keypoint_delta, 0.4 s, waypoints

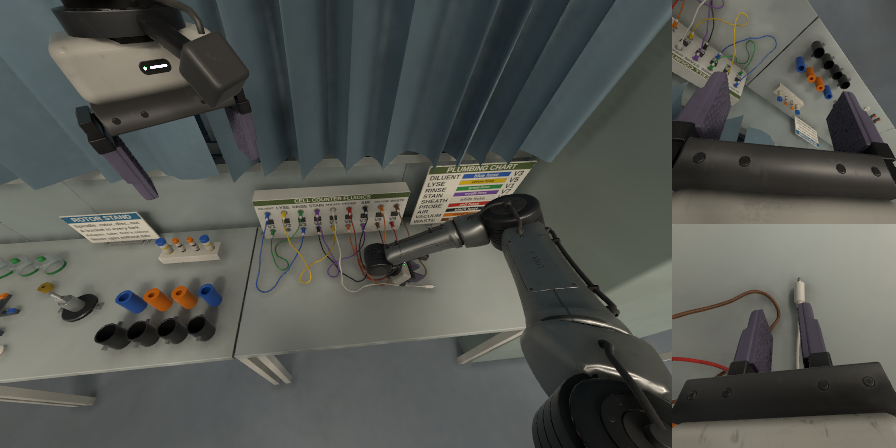R 258 648 374, 81 58 8, 10 1 -99, 27. L -143 128 207, 0 100 0, -76 0 -65, 94. Base. Camera 725, 0 74 67, 100 0 0

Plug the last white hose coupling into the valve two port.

R517512501506501476495501476 L500500500 B500500500
